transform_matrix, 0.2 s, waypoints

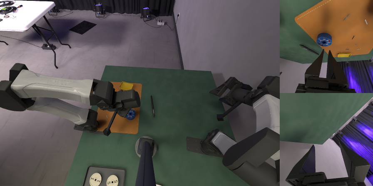R 297 -326 114, 72 26 -64, 14 85 50, 75. L 139 128 79, 46 -19 -87, 47 88 6, 15. Camera -91 12 633, 54 10 -83, 18 -98 0
right matrix: -0.675 0.141 0.724 0.297 0.452 0.855 0.255 -0.326 -0.583 0.500 -0.641 0.114; gripper: 0.075
left matrix: -0.753 0.475 0.456 0.139 0.439 0.878 -0.189 0.128 -0.491 0.058 -0.869 0.079; gripper: 0.015

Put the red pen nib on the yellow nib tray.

left matrix: -0.773 0.451 0.445 0.139 0.409 0.892 -0.194 0.144 -0.485 0.032 -0.874 0.051
